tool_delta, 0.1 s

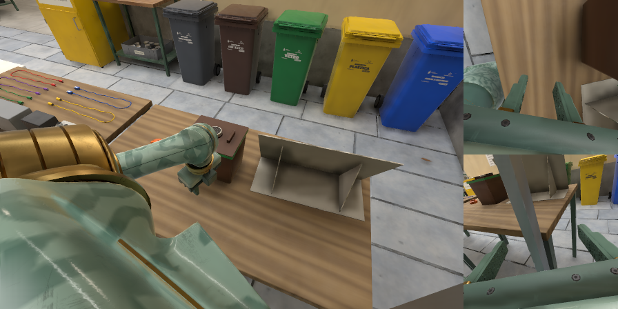R 380 648 -84, -8 15 99, 100 -2 8, 110. L -88 536 383, -6 98 17, 66 -9 75, 41. Base. Head 48 47. Camera 739, 0 73 69, 100 0 0

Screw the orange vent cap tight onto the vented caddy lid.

R500499500500500500500 L501500500500500500500 B497508498
